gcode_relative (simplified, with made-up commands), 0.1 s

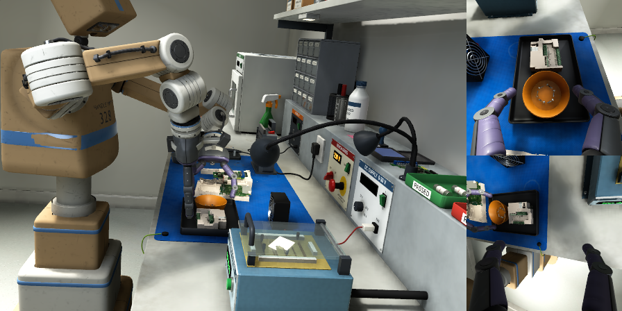R 345 -365 147, 12 35 -93, -2 -93 -36, 126, tips 0 -74 146, 0 74 147. L 406 -117 53, 1 -67 -74, -100 -1 -1, 96, tips 0 56 146, 0 -56 147. Camera 335 -1300 469, 10 96 -25, 99 -8 8

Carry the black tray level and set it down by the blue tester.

T1 G91 G1 X0.0 Y3.6 Z-1.7 A-0.7 B1.2 C-3.1 S126.1
T2 G91 G1 X-6.9 Y3.9 Z9.7 A-1.3 B0.2 C0.1 S95.7
